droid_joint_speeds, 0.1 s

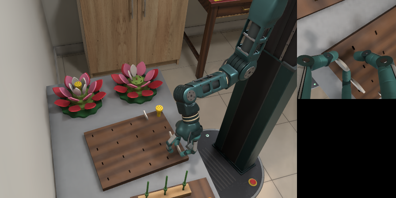R joints 2 0 94 34 -92 66, 427 46 66, 30 -5 -95, 30 -94 15, 37, tips 0 -27 152, 22 13 152, -25 14 152. Torso joints 779. Base. Camera 913 504 1057, -40 -55 -74, -83 56 3

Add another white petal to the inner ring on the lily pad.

[-0.01, -0.09, 0.08, -0.02, 0.11, -0.06, 0.87, 0.000, 0.009, 0.005, -0.015, -0.009, -0.007, 0.000, 0.000, 0.000, 0.000, 0.000, 0.000, 0.00]
